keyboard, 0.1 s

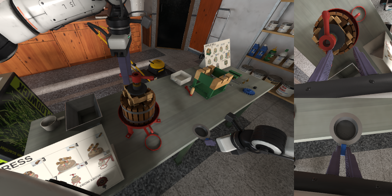R 310 532 237, -10 92 38, 97 0 25, 13. L -80 253 390, 1 100 4, -2 4 -100, 56. Base. Head 15 44. Camera 636, 0 70 72, 100 0 0

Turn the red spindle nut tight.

R> x12 L> a2 s2
